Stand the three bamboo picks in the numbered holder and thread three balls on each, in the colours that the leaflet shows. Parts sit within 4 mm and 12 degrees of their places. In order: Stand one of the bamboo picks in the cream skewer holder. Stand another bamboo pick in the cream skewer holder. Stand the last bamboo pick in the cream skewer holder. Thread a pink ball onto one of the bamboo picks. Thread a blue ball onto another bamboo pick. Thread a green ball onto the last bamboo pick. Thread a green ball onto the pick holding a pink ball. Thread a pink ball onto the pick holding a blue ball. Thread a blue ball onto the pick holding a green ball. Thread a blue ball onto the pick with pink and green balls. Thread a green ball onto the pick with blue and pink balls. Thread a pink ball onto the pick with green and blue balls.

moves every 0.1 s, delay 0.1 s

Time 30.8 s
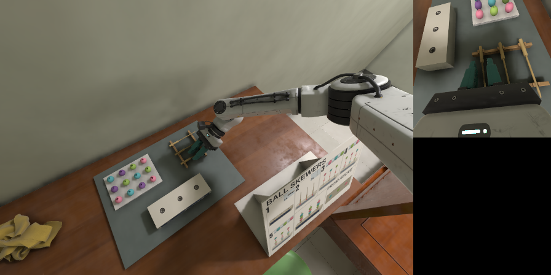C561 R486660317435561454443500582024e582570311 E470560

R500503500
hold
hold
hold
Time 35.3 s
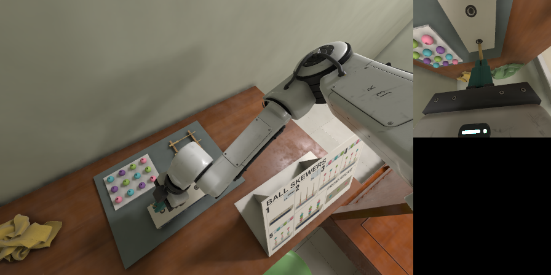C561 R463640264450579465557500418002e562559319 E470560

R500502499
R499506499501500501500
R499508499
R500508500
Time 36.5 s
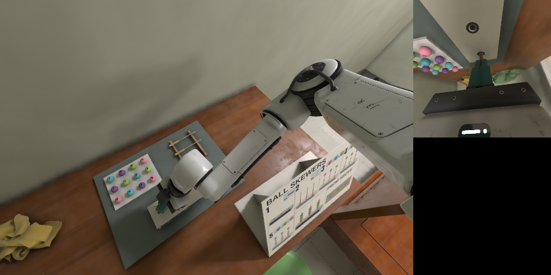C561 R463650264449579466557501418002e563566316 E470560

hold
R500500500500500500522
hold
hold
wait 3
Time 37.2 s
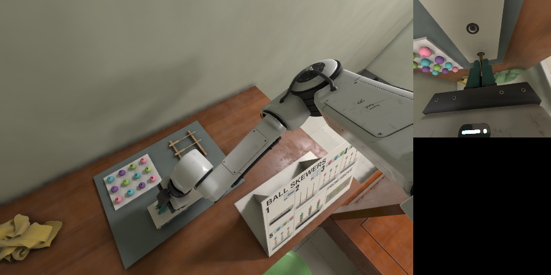C561 R463650264449579466557501418013e563566316 E470560

hold
hold
hold
hold
R500483500e498486506
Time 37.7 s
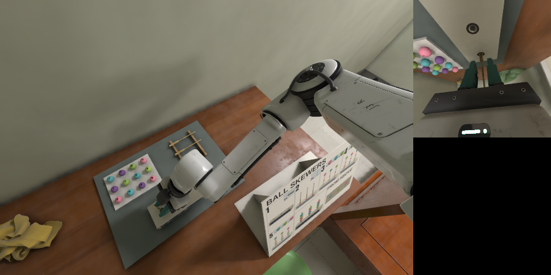C561 R463650264449579466557501418024e563566316 E470560

R500466500499501499500
R501457500495507497500
R502456502491513495500
R502461506487518493500
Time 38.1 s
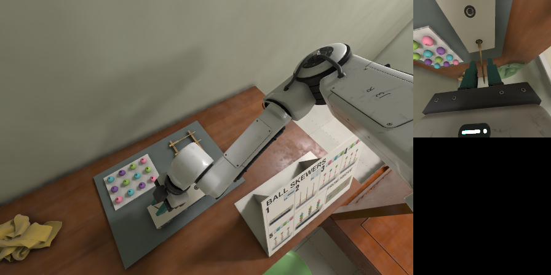C561 R463639264449579466553497415024e563559319 E470560

R503469509485521491500
R505477513484523490500
R506481516484523491500
R506486519484523491500
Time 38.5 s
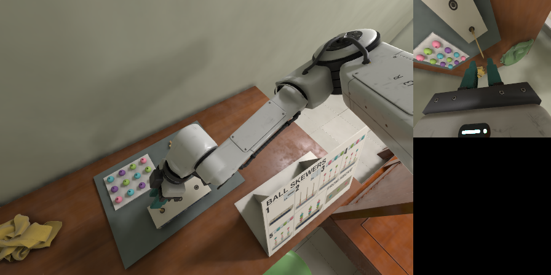C561 R464625268448578465525474407024e570553320 E470560

R506490521484522491500e516492499
R507494523484522490500
R507498523484522490500
R507500523484522490500
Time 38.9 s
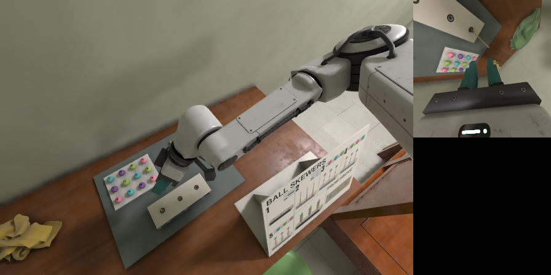C561 R467620277447577464489451413024e578551319 E470560

R506502523484522491500
R506504523484522491500
R506506523484522490500e509502497
R506507522484521490500e506501498
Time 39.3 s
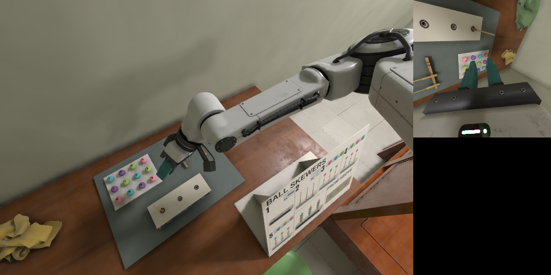C561 R470621287446576463456437436024e583552318 E470560

R506508522484521490500e506503497
R506509522484522490500e505504497
R505510521483522490500
R505511521483521490500
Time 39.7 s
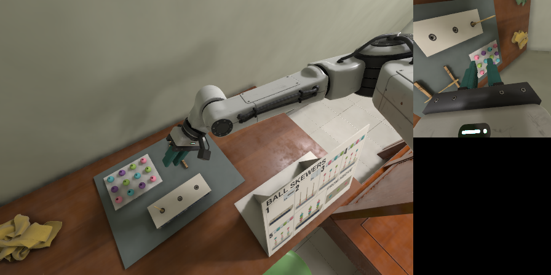C561 R472624296445575462431434471024e586553316 E470560

R505511521484521490500
R505512521484521490500
R505513520483521490500
R505514520483521489500
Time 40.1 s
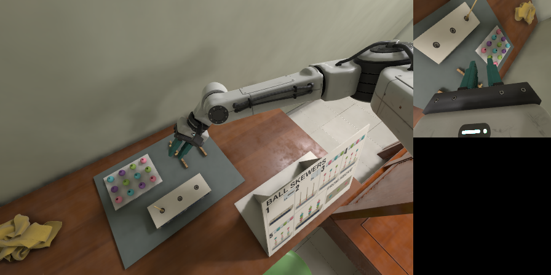C561 R474629305444573461418443510024e587556315 E470560

R504514520483522489500e496504500
R504515520483521490500e495504500
R505517519483521490500
R505519519483521489500
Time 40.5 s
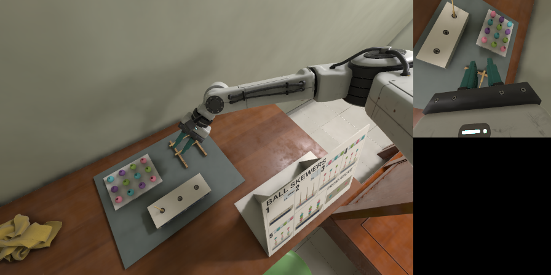C561 R476636314443572460420464548024e585559315 E470560

R505522520484520489500
R505527522485518491500
R505531521487516492500
R504528516491511494500
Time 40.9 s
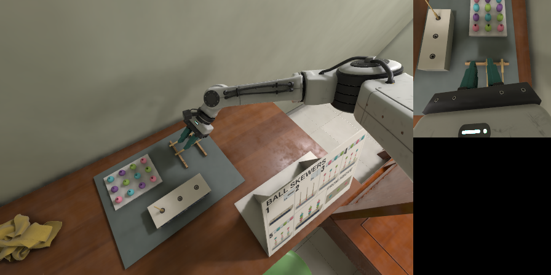C561 R478645322442571460435490575024e582564314 E470560

R503521510496505497500
R502512505
hold
hold
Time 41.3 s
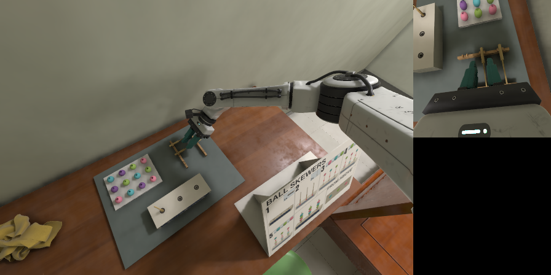C561 R480655327442571459443500582024e577570312 E470560

hold
R499506500500501500500e497501501
R499513500
R500515499
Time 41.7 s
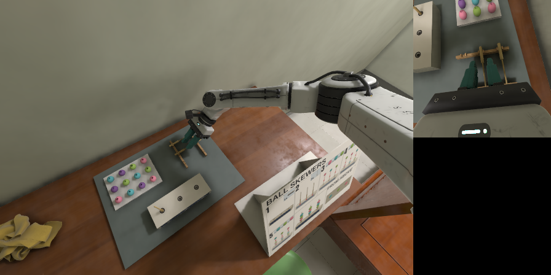C561 R479656327442571460443500582024e577570312 E470560

R500513499500500500476
R500510500
R500507500
R500503500
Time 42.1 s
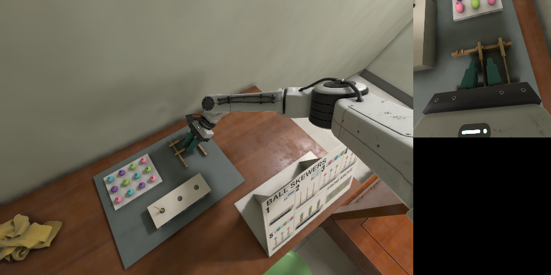C561 R479661327442571460444500583024e574573311 E470560

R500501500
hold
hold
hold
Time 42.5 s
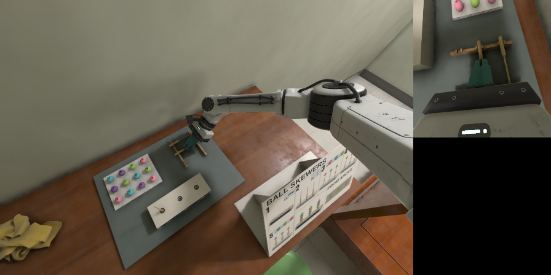C561 R479662327442571460444500583003e574574311 E470560

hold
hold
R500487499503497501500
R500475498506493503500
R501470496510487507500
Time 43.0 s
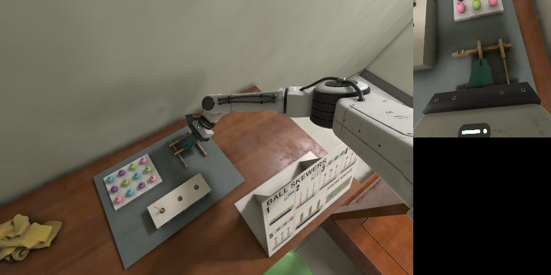C561 R479659327442571461441497581002e575573311 E470560

R501471493513481510500e514487503
R501473491515478511500e512488502
R500476490515478512500e511491500
R500479488515478512500e511495499
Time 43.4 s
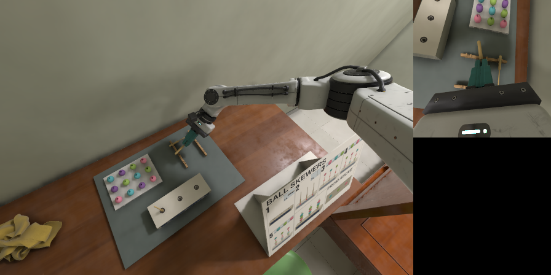C561 R480647324443571459424473559002e581567313 E470560

R500480488516478512500
R500481487516479512500
R500482487515479512500
R501484486515478512500
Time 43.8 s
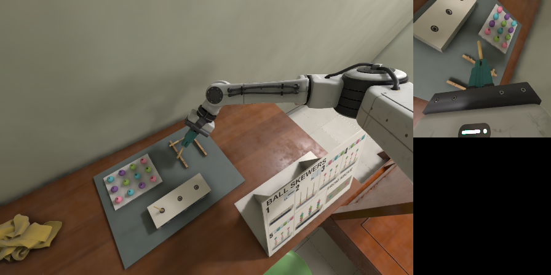C561 R480639319444571457417449524002e585565312 E470560

R500484485515478512500
R500484484515478512500e506496499
R500485484515478512500e505495500
R500487483515478512500e505497499
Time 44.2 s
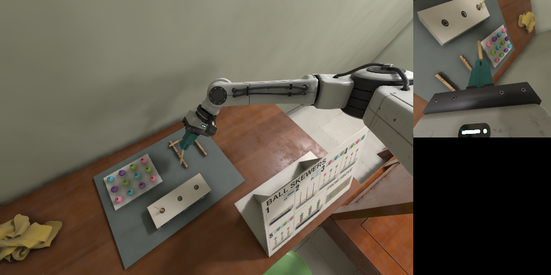C561 R480632313445571455426434485002e589565311 E470560

R500488483514478513500e505500498
R500488482514479513500
R499488482514479513500
R499489481514478513500
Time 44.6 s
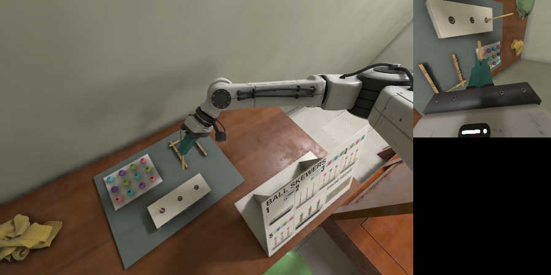C561 R480627305447571453450429450002e591564310 E470560

R499491481514478513500
R499492481514478513500
R499493480514479513500e501499500
R499495480514479513500
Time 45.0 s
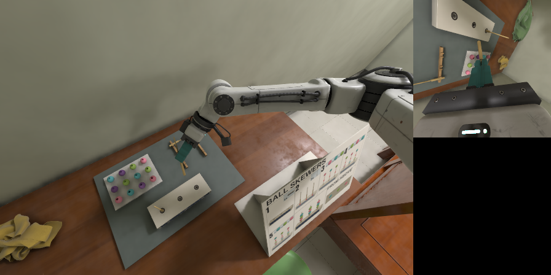C561 R479623297448570451484436425002e592565309 E470560

R499497480514478514500
R498499479514478514500
R498501479514479514500
R498504479514479514500
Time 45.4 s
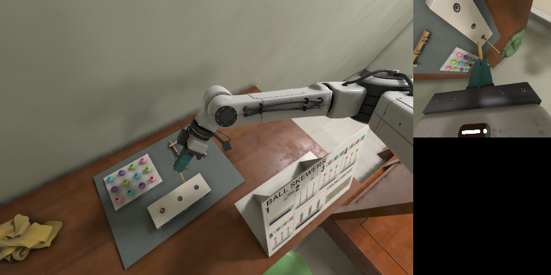C561 R479623289450571450522454414002e592566309 E470560

R498507480514478514500e496504500
R498511480513478514500
R498516481513479514500
R498523482512481513500
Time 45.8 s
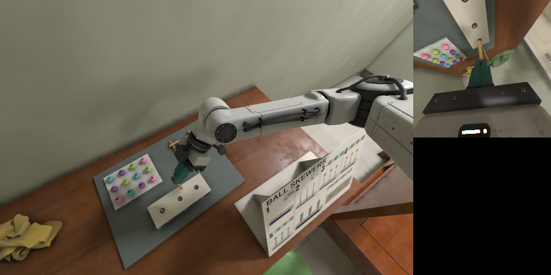C561 R478626280452570448556479420002e591569308 E470560

R498528485511483511500
R498528489508488508500
R499523493505493505500
R500513496
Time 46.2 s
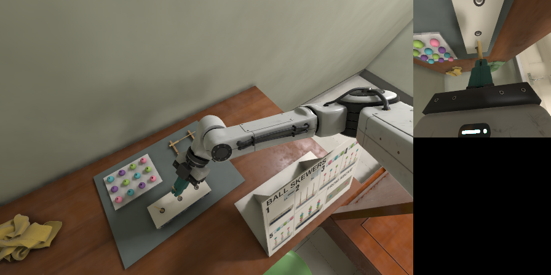C561 R477637274453571447574499432002e588575306 E470560

hold
hold
R500500500
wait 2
Re499495503
Re495485511
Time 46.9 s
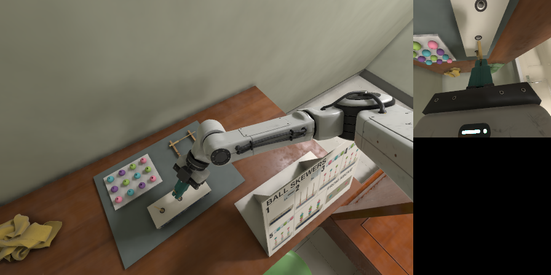C561 R477640274453571447575500433002e588576305 E470560

Re492475518
Re488470521
Re486469520
Re485470518
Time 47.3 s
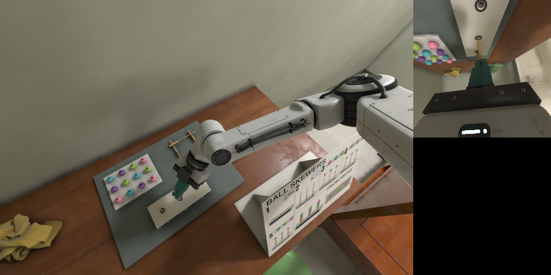C561 R477640274453571447574500433002e585567311 E470560

Re486473515
hold
hold
hold
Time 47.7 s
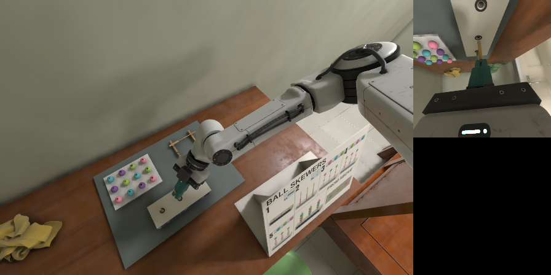C561 R477640274453571447575500433002e579557317 E470560

R500503500
R500507500500499500500
R500508500
R500508500
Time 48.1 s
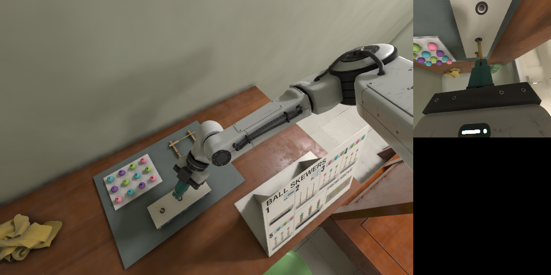C561 R477642274453571447575500434002e579558317 E470560

R500510499
R500513500
R500513500
R500511500
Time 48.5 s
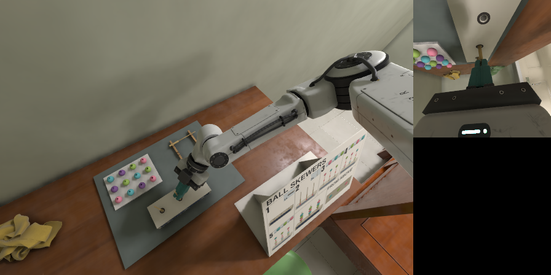C561 R477646274453571447575500434002e578561316 E470560

R500507500
R500504500
R500502500
hold
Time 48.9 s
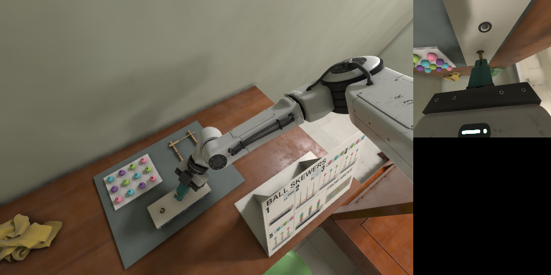C561 R477649274453571447575500434002e577563315 E470560

hold
R500500500500500500522
hold
hold
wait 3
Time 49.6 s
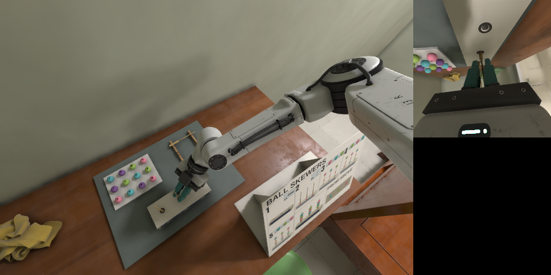C561 R477649274453571447575500434019e577563315 E470560

hold
hold
R500484500e502488504
R500468500499501500500e506479507
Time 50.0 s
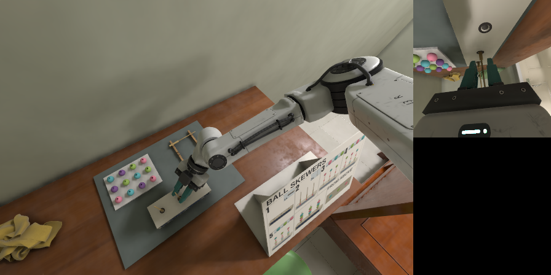C561 R477649274453571447575500434024e577563315 E470560

R500458501496507496500e509475507
R501458501492513492500e512476505
R501463505489517489500
R500471508487519487500
